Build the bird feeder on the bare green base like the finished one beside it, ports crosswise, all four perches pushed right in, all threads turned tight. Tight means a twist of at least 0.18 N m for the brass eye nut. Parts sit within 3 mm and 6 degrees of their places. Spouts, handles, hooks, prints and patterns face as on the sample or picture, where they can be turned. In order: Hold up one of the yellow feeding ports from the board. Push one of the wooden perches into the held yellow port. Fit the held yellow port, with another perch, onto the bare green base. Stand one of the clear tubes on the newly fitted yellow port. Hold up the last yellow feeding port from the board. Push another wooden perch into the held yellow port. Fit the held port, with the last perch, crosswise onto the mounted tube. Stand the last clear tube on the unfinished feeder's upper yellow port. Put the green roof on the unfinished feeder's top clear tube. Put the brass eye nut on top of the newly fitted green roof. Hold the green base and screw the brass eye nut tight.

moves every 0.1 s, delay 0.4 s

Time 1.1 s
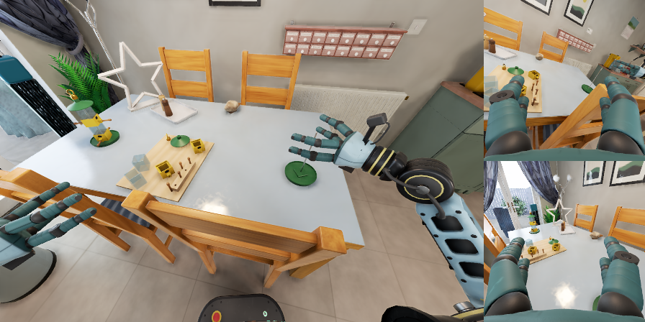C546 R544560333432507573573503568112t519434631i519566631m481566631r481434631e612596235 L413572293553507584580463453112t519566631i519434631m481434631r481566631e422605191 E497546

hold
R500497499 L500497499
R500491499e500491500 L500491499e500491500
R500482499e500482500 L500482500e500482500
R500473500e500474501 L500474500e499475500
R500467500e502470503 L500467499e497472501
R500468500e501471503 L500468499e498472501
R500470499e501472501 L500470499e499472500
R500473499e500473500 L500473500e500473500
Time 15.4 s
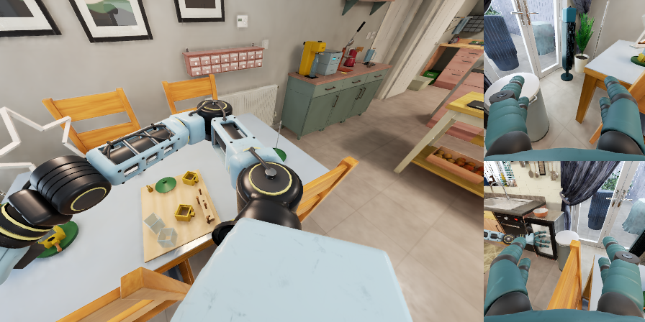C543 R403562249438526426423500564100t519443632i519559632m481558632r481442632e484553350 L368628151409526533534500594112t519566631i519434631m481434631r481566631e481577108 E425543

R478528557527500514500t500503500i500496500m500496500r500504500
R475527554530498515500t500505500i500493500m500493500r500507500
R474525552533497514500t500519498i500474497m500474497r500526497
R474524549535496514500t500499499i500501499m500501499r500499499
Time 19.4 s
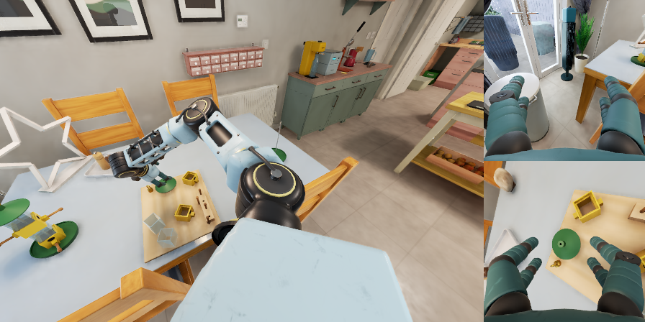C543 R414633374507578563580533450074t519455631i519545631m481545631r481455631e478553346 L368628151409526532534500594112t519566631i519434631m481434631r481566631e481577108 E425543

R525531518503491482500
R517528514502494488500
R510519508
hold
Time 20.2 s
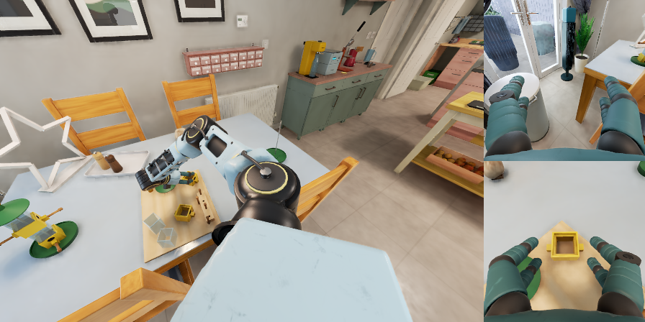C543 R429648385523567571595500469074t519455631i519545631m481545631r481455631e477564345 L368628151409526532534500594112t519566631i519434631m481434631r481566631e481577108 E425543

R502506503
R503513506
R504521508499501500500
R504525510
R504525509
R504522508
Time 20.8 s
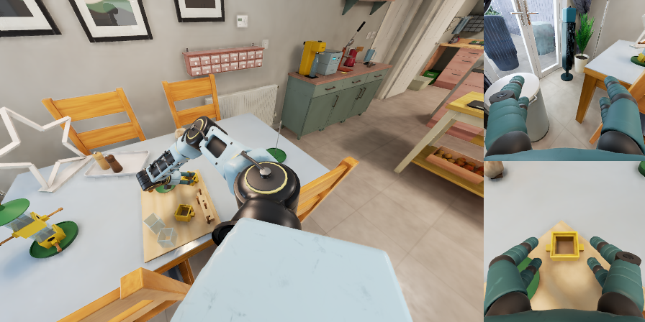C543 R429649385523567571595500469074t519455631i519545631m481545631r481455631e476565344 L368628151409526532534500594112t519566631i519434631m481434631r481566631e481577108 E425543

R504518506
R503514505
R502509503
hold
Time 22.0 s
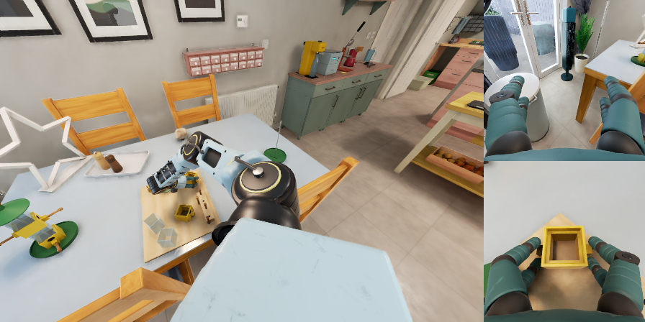C543 R431661390524567570595500468055t519465631i519537631m481537631r481464631e473573340 L368628151409526532534500594112t519566631i519434631m481434631r481566631e481577108 E425543

Rt500521495i500468491m500468491r500530491
Rt500523494i500465489m500465489r500533489
hold
R501498500
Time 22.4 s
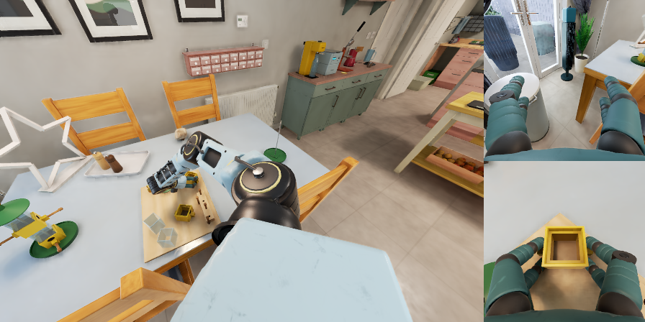C543 R431661390524567570595500468053t519467631i519535631m481535631r481467631e473573340 L368628151409526532534500594112t519566631i519434631m481434631r481566631e481577108 E425543

R501494500
R501489500
R501481500
R501475500
R501468500
R501464500
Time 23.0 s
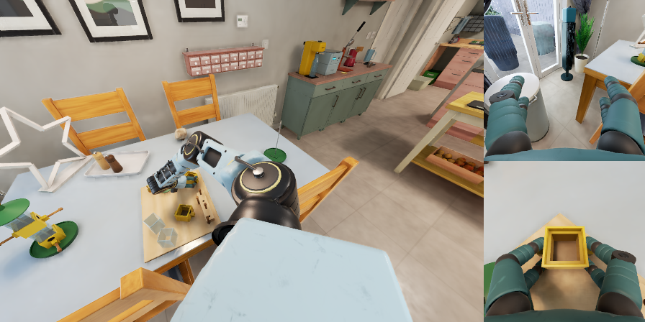C543 R431661390524567570595500468051t519468630i519535631m481534631r481467631e474572341 L368628151409526532534500594112t519566631i519434631m481434631r481566631e481577108 E425543

R501466500e510480510
R501473500e508484507
R501483500e503488503
Re501495501
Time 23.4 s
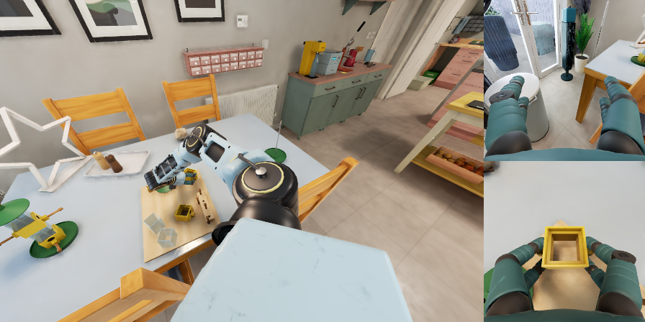C543 R431652390524567570595500468051t519468630i519535631m481534631r481467631e478566345 L368628151409526532534500594112t519566631i519434631m481434631r481566631e481577108 E425543

hold
hold
hold
hold
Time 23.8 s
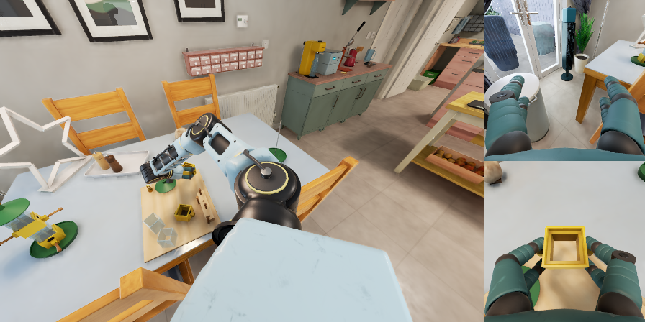C543 R431644390524567570595500468051t519468630i519535631m481534631r481467631e479561347 L368628151409526532534500594112t519566631i519434631m481434631r481566631e481577108 E425543

hold
R502499500
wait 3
R501506499
R501513499500499501500
R500522500499499501500
R499527500
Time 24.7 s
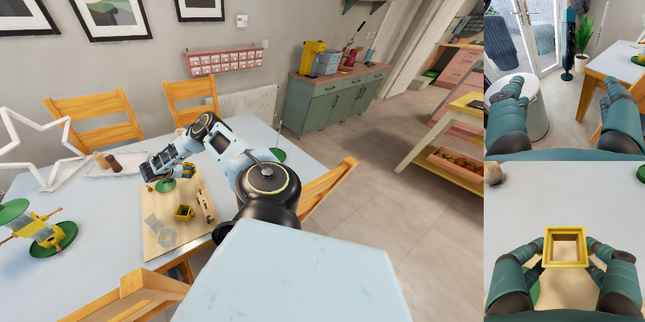C543 R431644390524567570595500468051t519468630i519535631m481534631r481467631e480561347 L368628151409526532534500594112t519566631i519434631m481434631r481566631e481577108 E425543

R500529500
R500528499
R501524499
R501519499
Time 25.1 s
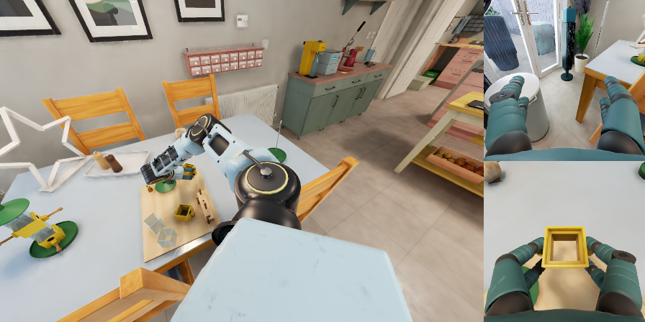C543 R431648390523568570595500469051t519468630i519535631m481534631r481467631e478565345 L368628151409526532534500594112t519566631i519434631m481434631r481566631e481577108 E425543

R501515500
R501511500t500516497i500474494m500474494r500525494
R501507500t500506499i500491499m500491499r500509499
Rt500499500i500501500m500501500r500499500
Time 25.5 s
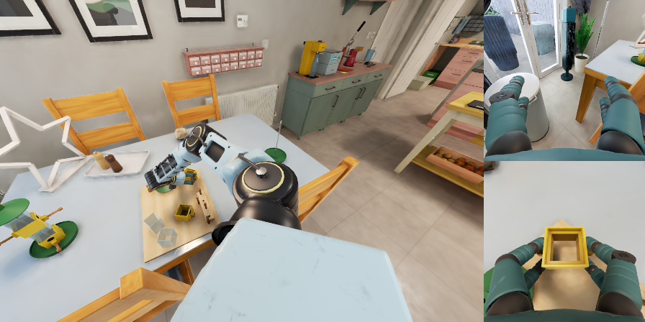C543 R431657390523568570595500468051t519468630i519535631m481534631r481467631e475570342 L368628151409526532534500594112t519566631i519434631m481434631r481566631e481577108 E425543

Rt500497500i500503500m500503500r500497500
Rt500495500i500505500m500505500r500495500
Rt500488500i500511500m500511500r500488500
Ri500508500m500508500r500490500
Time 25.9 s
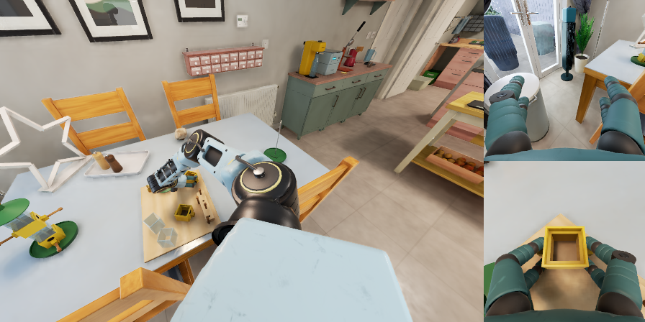C543 R431661390523568570595500469052t519467630i519535631m481535631r481467631e474572341 L368628151409526532534500594112t519566631i519434631m481434631r481566631e481577108 E425543

Rt500494501i500505500m500505500r500493500
Ri500501500
hold
hold
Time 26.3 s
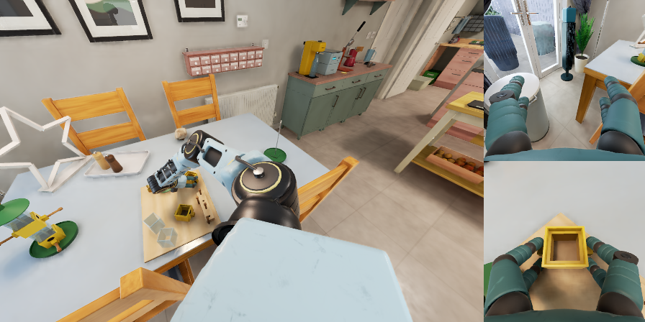C543 R431661390523568570595500469069t519458631i519543631m481543631r481459631e474572341 L368628151409526532534500594112t519566631i519434631m481434631r481566631e481577108 E425543

hold
R501499499501500500500
R502499499501500499500t500505500i500494500m500494500r500506500
Rt500511500i500488500m500488500r500512500
Rt500511500i500488500m500488500
R501500500501500500500t500511500i500488500m500488500r500512500
Rt500503499i500495499m500495499r500505499
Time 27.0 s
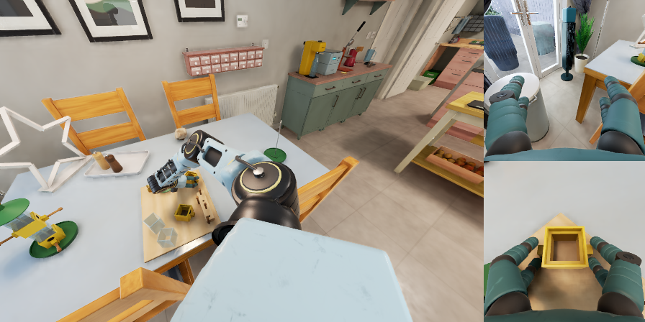C543 R431661390523568570595500469074t519455631i519545631m481545631r481455631e474572341 L368628151409526532534500594112t519566631i519434631m481434631r481566631e481577108 E425543

Rt500510498i500484497m500484497r500516497
Rt500518495i500471492m500471492r500528492
Rt500522495i500466490m500467490r500533490
Rt500521495
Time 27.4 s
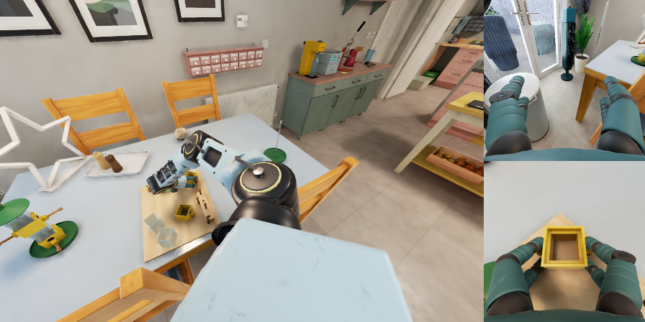C543 R431661390523567570595500469054t519465632i519535631m481535631r481465631e474573341 L368628151409526532534500594112t519566631i519434631m481434631r481566631e481577108 E425543

hold
R501498500
R501494500
R501489500
R501481500
R501474500
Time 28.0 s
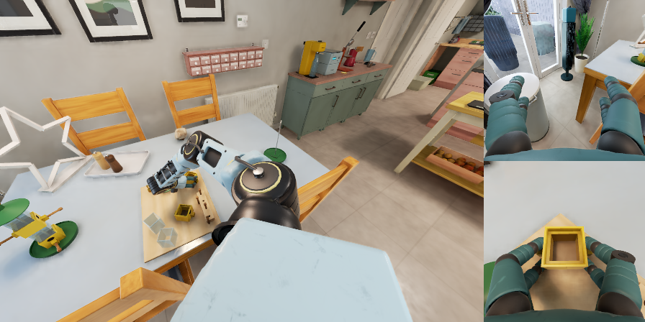C543 R431661390523567571595500469051t519467631i519534631m481534631r481467631e474573341 L368628151409526532534500594112t519566631i519434631m481434631r481566631e481577108 E425543

R501468500e510479511
R501464499e510477511
R501467500e510479509
R501473500e509485507
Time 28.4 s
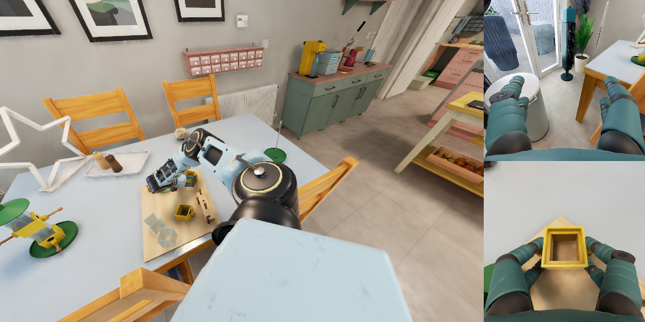C543 R431657390523567571595500469051t519467631i519534631m481534631r481467631e476569343 L368628151409526532534500594112t519566631i519434631m481434631r481566631e481577108 E425543

R501483500e503491503
hold
hold
hold
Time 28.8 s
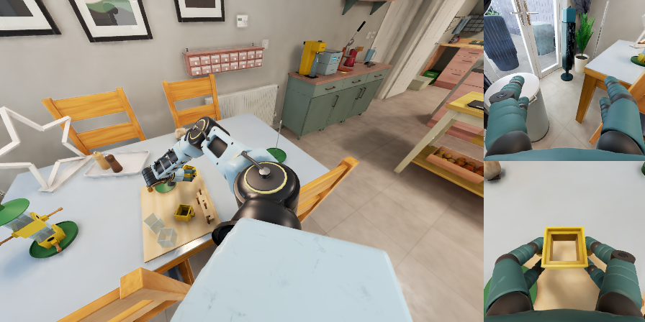C543 R431647390523567571595500469051t519467631i519534631m481534631r481467631e479562346 L368628151409526532534500594112t519566631i519434631m481434631r481566631e481577108 E425543

hold
R501492499 L504494504502499500500t500488500i500512500m500512500r500488500
R500483496 L506487509504498500500
R499472488 L506477512510496500500t500489500i500511500m500511500r500489500
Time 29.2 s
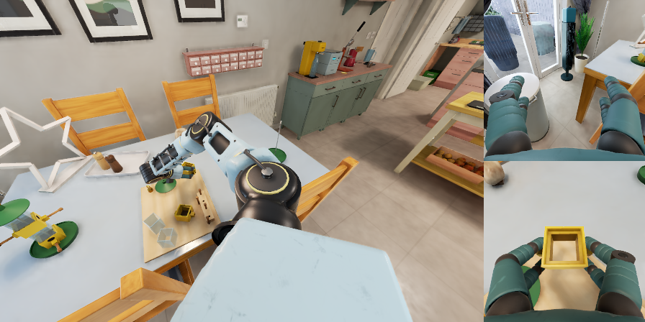C543 R431644390523567571595500469051t519467631i519534631m481534631r481467631e479562347 L368628151409526532534500594112t519566631i519434631m481434631r481566631e481577108 E425543

R497466478 L505469512517494500500t500489499i500510499m500510499r500490499
R493467462 L501463508524491500500t500497501i500504501m500504501r500496501
R490471449 L497460503529490499500t500485500i500523500m500523500r500477500
R487477439 L494460498532489499500t500497500i500504500m500504500r500496500
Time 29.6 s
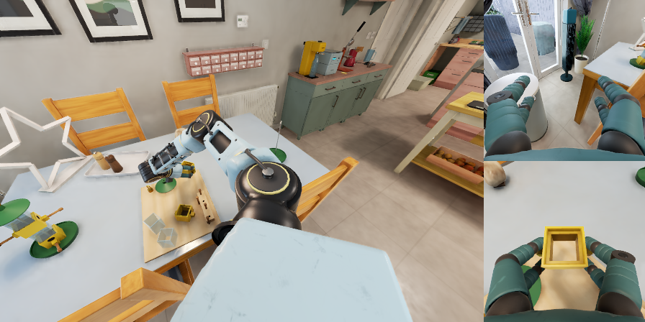C543 R430640389523567571595500469051t519467631i519534631m481534631r481467631e481559348 L369625153409525532532496595093t519554631i519445631m481445631r481555631e482576107 E425543

R486481435 L492461494533489499500i500502499m500502499r500499499
R487485438e476494487 L492463492534490499500i500495499m500495499r500505499
R489487444 L491464490534490499500
R492488455 L491465490534490499500
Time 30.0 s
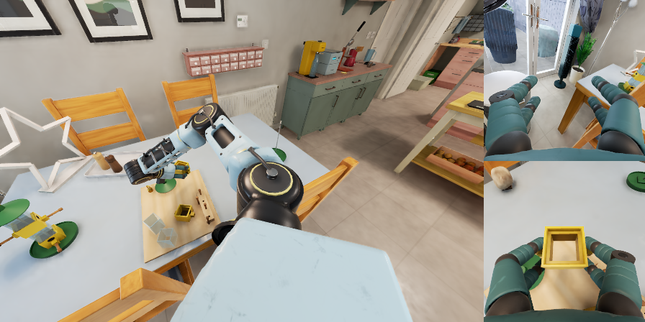C543 R427630374523567571595500469051t519467631i519534631m481534631r481467631e480556348 L368613155406517528521468592066t519542632i519460632m481460632r481540632e484576107 E425543

R494490467 L491466489534491499500
R497493480 L491468490535491499500
L491469489535491500500
L491471489535492499500
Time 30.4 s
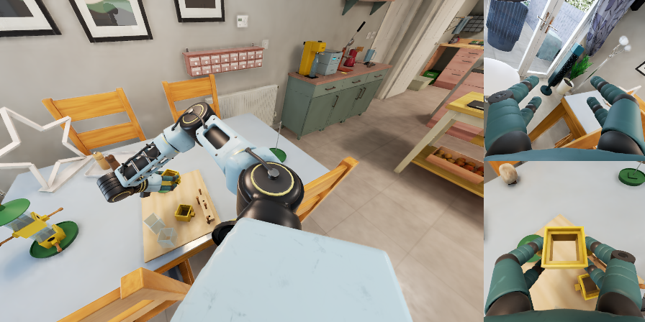C543 R423625356523567571595500469051t519467631i519534631m481534631r481467631e474554344 L365601152403509522510435575075t519546631i519455631m481455631r481545631e486578108 E425543

L491472489535493499500
L491473489535493499500
L491474489536493499500
L491475490536493499500
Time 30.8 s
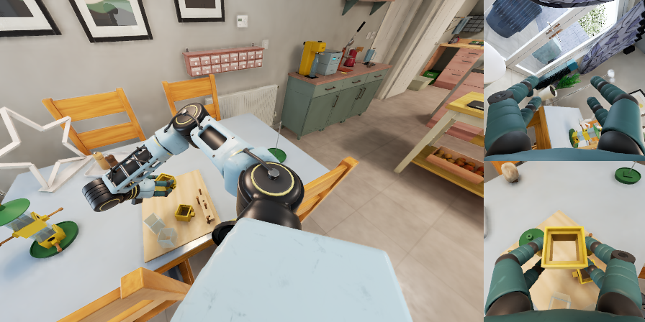C543 R422624351523567571595500469051t519467631i519534631m481534631r481467631e471554343 L362591148401503514503410544075t519546631i519455631m481455631r481545631e486580109 E425543

L491476491536494499500
L492477492535494498500
L492478493535495498500
L493480494536495498500
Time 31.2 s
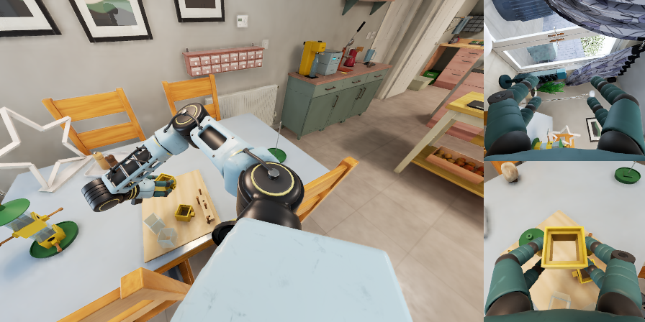C543 R422624351523567571595500469051t519467631i519534631m481534631r481467631e471554343 L358582144400500507500400505075t519546631i519455631m481455631r481545631e483582110 E425543

L493481494536495498500
L493482495536495498500
L493482497536496498500
L493483498536496497500
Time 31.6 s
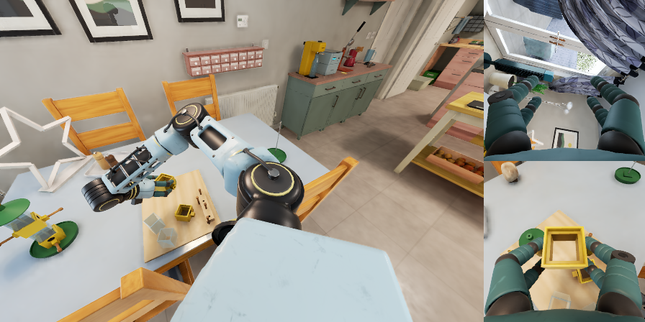C543 R422624351523567571595500469051t519467631i519534631m481534631r481467631e471554343 L355575142400501501499406465075t519546631i519455631m481455631r481545631e480583110 E425543

L493484499536496497500
L494485501536497496500
L495486503536497496500
L495487505535497496500
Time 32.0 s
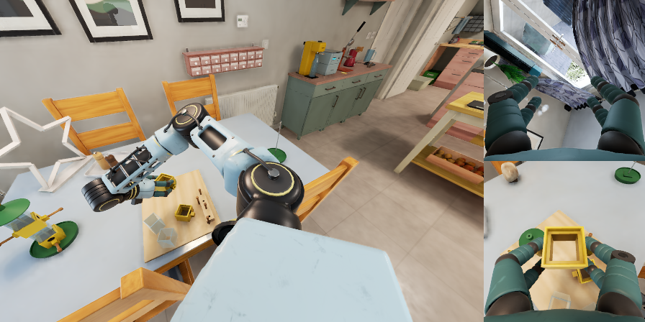C543 R422624351523567571595500469051t519467631i519534631m481534631r481467631e472554343 L352569140400505497499432427075t519546631i519455631m481455631r481545631e476585112 E425543

L496487506535497496500
L496488507534498495500
L497489508532498495500
L498491508528499495500
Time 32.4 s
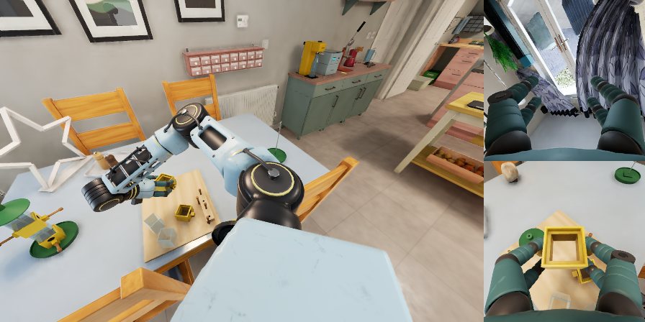C543 R422624351523567571595500469051t519467631i519534631m481534631r481467631e472554343 L350566141401510496500462408075t519546631i519455631m481455631r481545631e470586113 E425543

L499492508523499496500e486504506
hold
L501497504507500499500
hold
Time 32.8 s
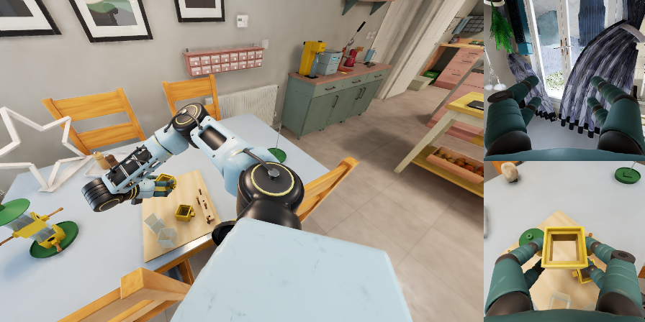C543 R422624351523567571595500469051t519467631i519534631m481534631r481467631e472554343 L348562143401517499501498400075t519546631i519455631m481455631r481545631e465587115 E425543

L502499500501500500500
hold
hold
L501497503506500499500
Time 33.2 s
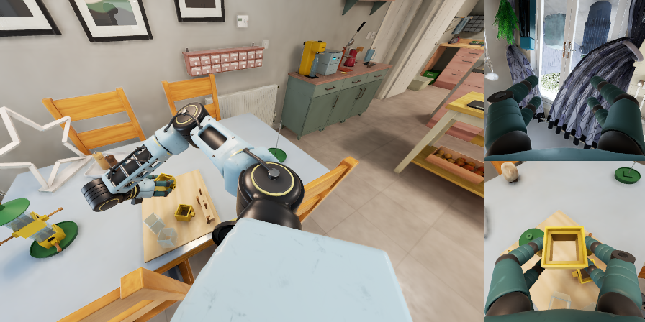C543 R422624351523567571595500469051t519467631i519534631m481534631r481467631e472553343 L348561145402519500502511401075t519546631i519455631m481455631r481545631e463588116 E425543

L500496506512499497500
L500494508517499496500
L500494509519499495500
L501494510520499495500
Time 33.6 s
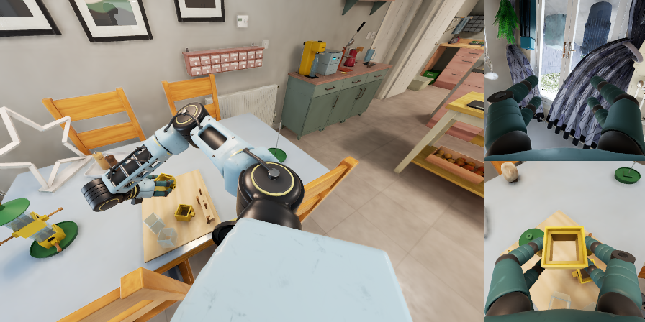C543 R422624351523567571595500469051t519467631i519534631m481534631r481467631e472554343 L348561145402519501502512401075t519546631i519455631m481455631r481545631e462588116 E425543

L501494511521499495500
L502494515524499493500
L503493518528500492500
L504492522531500490500
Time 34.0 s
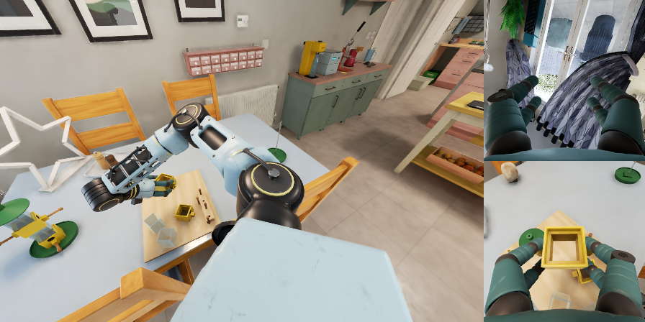C543 R422624351523567571595500469051t519467631i519534631m481534631r481467631e472553343 L348559148403524504505535406075t519546631i519455631m481455631r481545631e459588118 E425543

L506492526532500488500
L507491528533500487500
L509492531532500485500
L511492533532500484500
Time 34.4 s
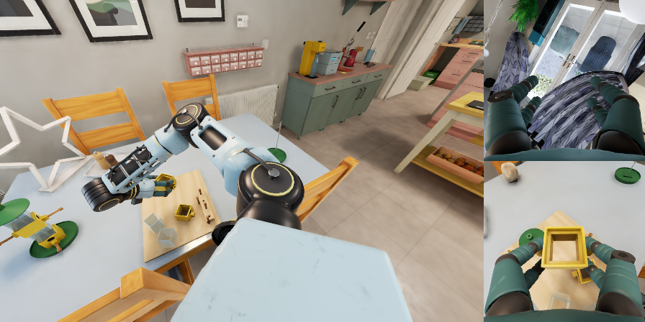C543 R422624351523567571595500469051t519467631i519534631m481534631r481467631e472553343 L348558153405530511509558419075t519546631i519455631m481455631r481545631e454589120 E425543

L514493535531500483500
L517494536530501482500
L519495538529501481500
L522495540528501479500e478501523
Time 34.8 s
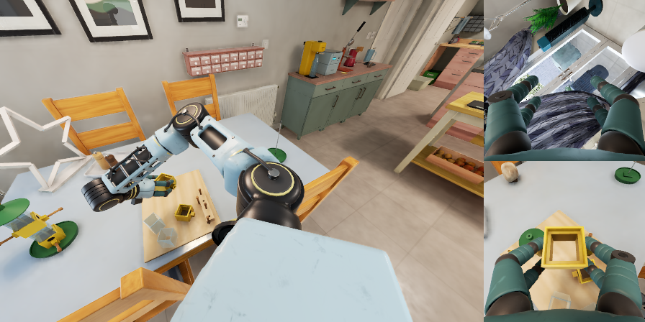C543 R422624351523567571595500469051t519467631i519534631m481534631r481467631e472553343 L350556163411539523521581445075t519546631i519455631m481455631r481545631e447589125 E425543

L524495541526501478500e478500524
L527497543524501476500e478499525
L530498544522501476500
L534499545520501475500
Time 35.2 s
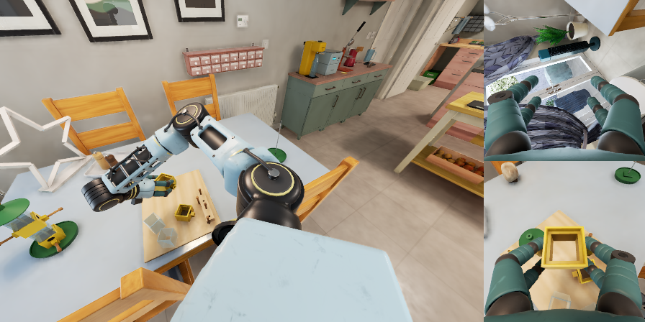C543 R422624351523567571595500469051t519467631i519534631m481534631r481467631e472553343 L356554176420547537539588474075t519546631i519455631m481455631r481545631e440589131 E425543

L537500545517501474500e484495518
L539502545514501473500e487487505
L542504544512501473500e491480494
L544507543509500472500e491478492
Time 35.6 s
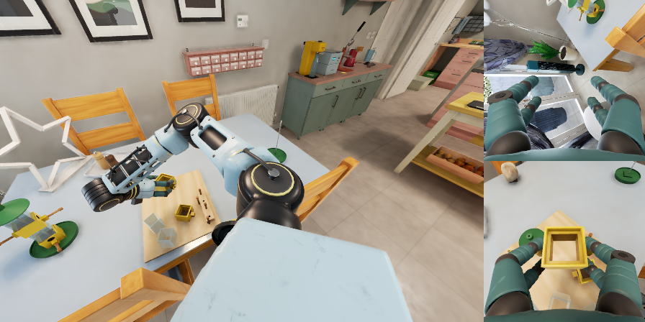C543 R422624351523567571595500469051t519467631i519534631m481534631r481467631e472554342 L365554190434555551562578496075t519546631i519455631m481455631r481545631e433589139 E425543

L547509543506499472500e490476495
L549510542503498473500e489477498
L550511542500497473500e486477505
L552512541498496474500e485474507
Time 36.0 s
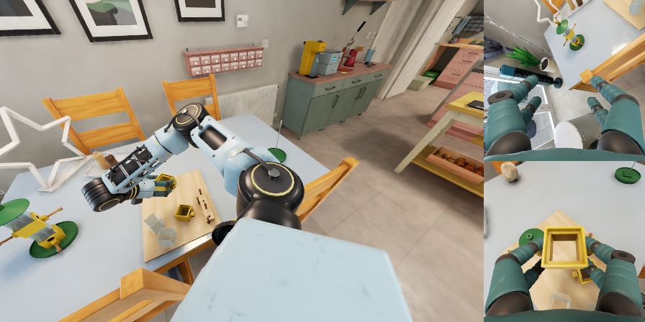C543 R422624351523567571595500469051t519467631i519534631m481534631r481467631e472553342 L379555205452564560582556506075t519546631i519455631m481455631r481545631e430584139 E425543

L552513541495496475500e483470511
L554512541493495477500e481467517
L553510541491494480500e479466526
L550505540490494483500e479464532
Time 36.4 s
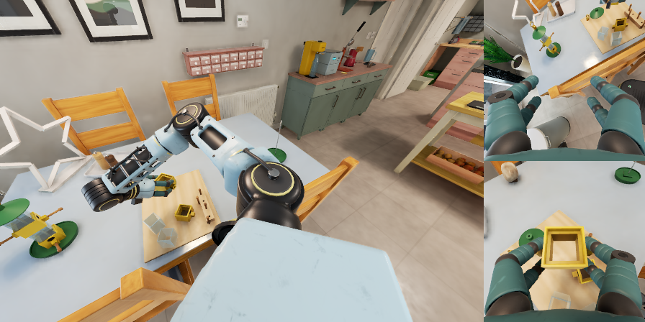C543 R422624351523567571595500469051t519467631i519534631m481534631r481467631e472554342 L395559219471575559595529510075t519546631i519455631m481455631r481545631e425576140 E425543

L544500538491494487500e481465537
L534495532494496491500e486467533
L524493525496498495500e491472523
L514494515e495482513
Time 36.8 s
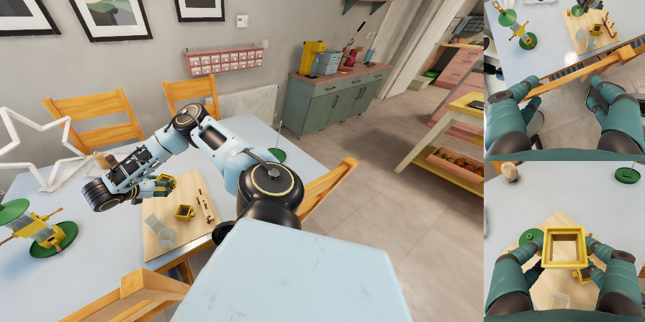C543 R422624351523567571595500469051t519467631i519534631m481534631r481467631e472554342 L412563232486585550599507515075t519546631i519455631m481455631r481545631e419565147 E425543

Le498491505
L504498501
L502498500501500500500
hold
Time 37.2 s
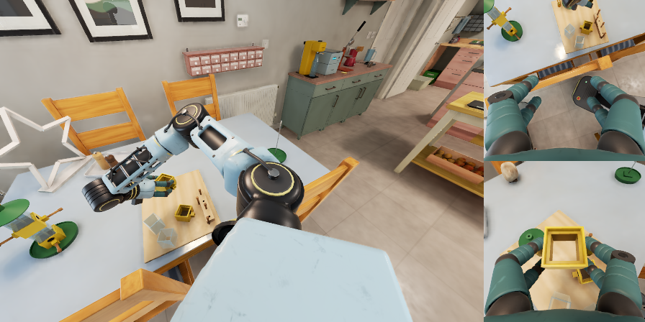C543 R422625351523567571595500469051t519467631i519534631m481534631r481467631e472554342 L421562241491589544598501518075t519546631i519455631m481455631r481545631e415556155 E425543

hold
B497498495
B489492482
B477485464
B467480449
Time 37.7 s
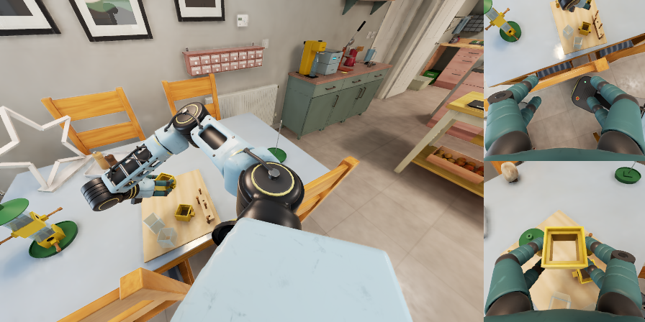C543 R422623351523567571595500469051t519467631i519534631m481534631r481467631e472553342 L422560242491589544598501518075t519546631i519455631m481455631r481545631e415554156 E425543

R507499504499500501500 B461477441
B461476440
B465478446
B474483459
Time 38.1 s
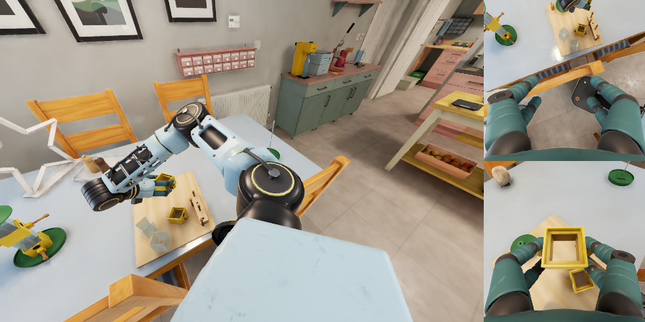C542 R424623351524566571595499469051t519467631i519534631m481534631r481467631e480553346 L423560242492589545598500518075t519546631i519455631m481455631r481545631e418554160 E425543

B486491477
B495495490
B498489490
B496475480
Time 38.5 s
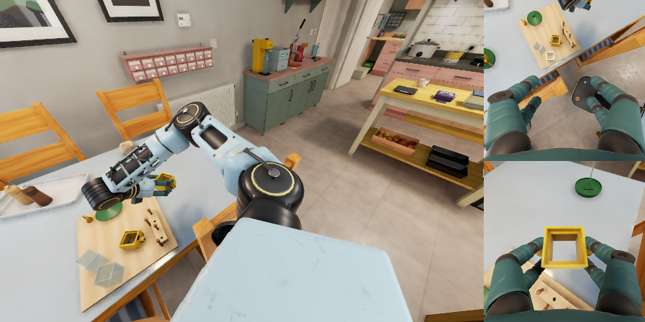C543 R422623350523567570595500469051t519467631i519534631m481534631r481467631e473553342 L421560242491589544598501518075t519546631i519455631m481455631r481545631e413554156 E424543

B492462469
B489453461
Rt500520496i500467489m500467489 B487447455
B487445453
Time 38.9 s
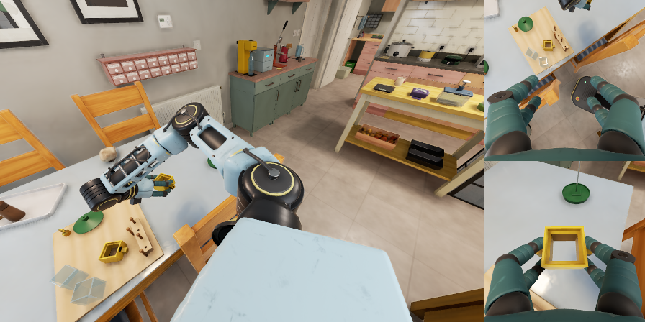C542 R423623352524566571595499469051t519467631i519534631m481534631r481467631e474553346 L422561243492589545598500518075t519546631i519455631m481455631r481545631e417554160 E425543

B488447455
B489452460
B491460467
B494472476
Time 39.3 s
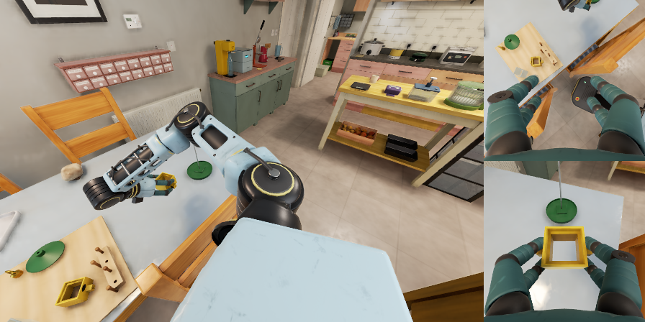C543 R423623351523567570595500469051t519467631i519534631m481534631r481467631e475553345 L422560242491589544598501518075t519546631i519455631m481455631r481545631e415554159 E425543

B497485487
hold
hold
hold
